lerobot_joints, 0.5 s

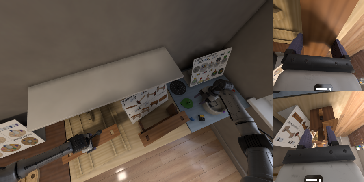R joints 16 48 -17 73 -109 91 65, 438 -476 280, -13 36 -93, -93 -37 -2, 45. L joints 14 62 -75 117 32 -62 -2, 223 307 197, 0 0 -100, -93 -37 0, 84. Torso joints 722. Base. Head -5 66. Camera 219 -5 1008, 41 -3 -91, -9 -100 0
{"right_j1.pos": 16.3, "right_j2.pos": 48.0, "right_j3.pos": -17.0, "right_j4.pos": 73.5, "right_j5.pos": -108.9, "right_j6.pos": 91.0, "right_j7.pos": 65.3, "right_grip.pos": 48, "left_j1.pos": 14.4, "left_j2.pos": 62.1, "left_j3.pos": -75.1, "left_j4.pos": 117.4, "left_j5.pos": 31.5, "left_j6.pos": -62.2, "left_j7.pos": -2.0, "left_grip.pos": 89, "t1.pos": 721.9, "forward.pos": 0.0, "left.pos": 0.0, "turn_left.pos": 0.0, "pan.pos": -4.9, "tilt.pos": 65.9}

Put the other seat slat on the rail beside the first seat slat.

{"right_j1.pos": 16.3, "right_j2.pos": 48.0, "right_j3.pos": -17.0, "right_j4.pos": 73.5, "right_j5.pos": -108.9, "right_j6.pos": 91.0, "right_j7.pos": 65.4, "right_grip.pos": 48, "left_j1.pos": 18.4, "left_j2.pos": 48.9, "left_j3.pos": -74.2, "left_j4.pos": 120.2, "left_j5.pos": 30.4, "left_j6.pos": -77.7, "left_j7.pos": 3.0, "left_grip.pos": 78, "t1.pos": 722.0, "forward.pos": -0.1, "left.pos": 0.2, "turn_left.pos": 0.0, "pan.pos": -4.9, "tilt.pos": 65.9}
